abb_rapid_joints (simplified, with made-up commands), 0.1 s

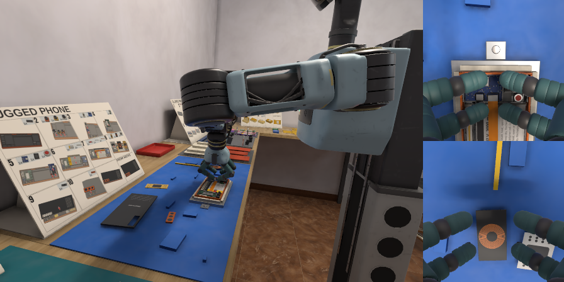R joints 93 66 -115 126 -117 63 -30, 426 -235 39, 26 3 -96, 11 -99 0, 35, tips 19 -26 110, 19 25 110, -19 26 110, -19 -26 110. L joints 81 18 -103 104 -102 59 -93, 369 -67 24, -1 -30 -95, -100 2 0, 10, tips 19 13 109, 19 -13 109, -19 -12 109, -19 13 109. Torso joints 655. Base. Camera 238 708 326, 20 -96 -21, -97 -21 6
T_ROB_R: MoveAbsJ [92.9,66.4,-114.8,125.7,-116.5,63.3,-29.5], v10, fine, tool0;
T_ROB_R: g_MoveTo 35.1;
T_ROB_R: Set_thumb [18.6,-25.8,110.1];
T_ROB_R: Set_index [18.6,25.4,110.3];
T_ROB_R: Set_middle [-18.6,25.6,110.4];
T_ROB_R: Set_ring [-18.6,-25.7,110.4];
T_ROB_L: MoveAbsJ [80.9,17.7,-103.3,104.1,-101.8,59.4,-92.6], v10, fine, tool0;
T_ROB_L: g_MoveTo 9.5;
T_ROB_L: Set_thumb [18.6,12.8,109.1];
T_ROB_L: Set_index [18.6,-12.9,108.9];
T_ROB_L: Set_middle [-18.6,-12.4,109.2];
T_ROB_L: Set_ring [-18.6,13.0,109.2];
Set_torso [654.8];
Set_base [0.0,0.0,0.0];

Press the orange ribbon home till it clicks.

T_ROB_R: g_MoveTo 35.2;
T_ROB_R: Set_thumb [18.6,-26.4,110.1];
T_ROB_R: Set_index [18.6,26.3,110.2];
T_ROB_R: Set_middle [-18.6,25.4,110.2];
T_ROB_R: Set_ring [-18.6,-26.0,110.5];
T_ROB_L: MoveAbsJ [80.2,16.9,-103.8,102.9,-102.4,58.9,-92.6], v50, fine, tool0;
T_ROB_L: Set_thumb [18.6,13.3,109.8];
T_ROB_L: Set_index [18.6,-12.9,109.5];
T_ROB_L: Set_middle [-18.6,-12.7,109.3];
T_ROB_L: Set_ring [-18.6,13.2,109.3];
Set_base [0.0,-0.1,0.0];
